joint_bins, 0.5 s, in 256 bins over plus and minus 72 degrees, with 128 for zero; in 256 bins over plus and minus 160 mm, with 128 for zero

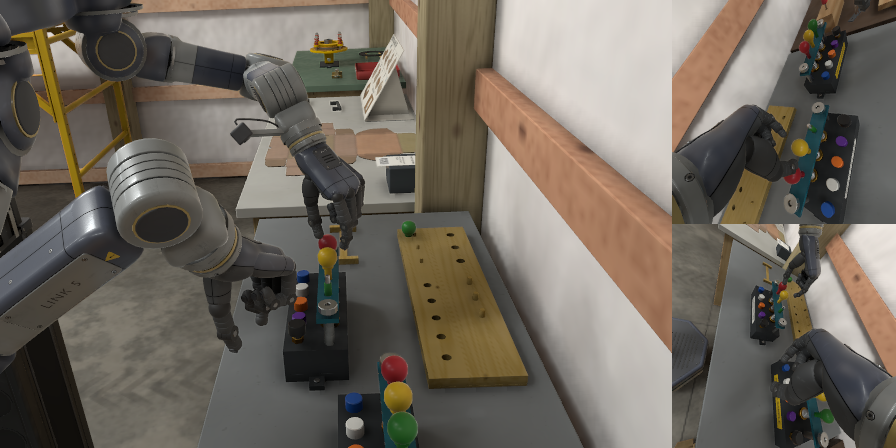R joints 85 49 -62 110 85 -101 -46, 364 -295 212, 0 0 -100, 47 88 0, 21, tips 15 22 124, 15 72 125, 6 43 74, -10 40 66, -21 39 60. L joints 29 71 -88 105 53 -65 33, 451 -17 183, 0 1 -100, -71 70 0, 25, tips 15 -19 125, 15 -75 125, 7 -44 74, -10 -40 66, -22 -39 60. Torso joints 676. Base. Camera 482 -848 598, -2 90 -43, 100 1 -4

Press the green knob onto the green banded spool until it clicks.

128 128 128 128 128 128 128 57 128 128 128 128 128 128 128 128 128 128 128 128 128 128 128 152 130 129 122 148 136 95 65 128 128 128 128 128 128 128 128 128 128 128 128 128 128 128 129 128 128 128
